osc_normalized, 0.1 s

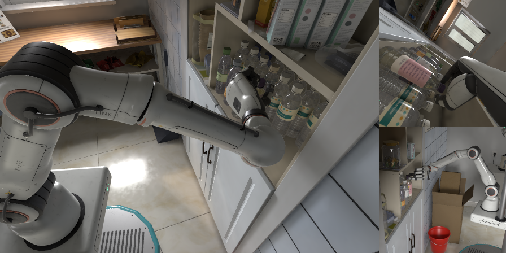R 725 273 213, 74 68 -4, -68 74 1, 22, tips 21 36 176, 21 98 178, 9 62 105, -14 57 93, -30 55 85. Base. Camera 440 -268 613, 7 68 -73, 100 -10 1

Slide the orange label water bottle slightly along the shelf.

[-0.079, -0.008, -0.006, 0.000, 0.000, -0.050, 0.51, 0.000, -0.006, 0.000, 0.000, 0.006, 0.000, 0.000, 0.000, 0.000, 0.000, 0.000, 0.000, 0.000, 0.000, 0.000, 0.000, 0.000, 0.000]
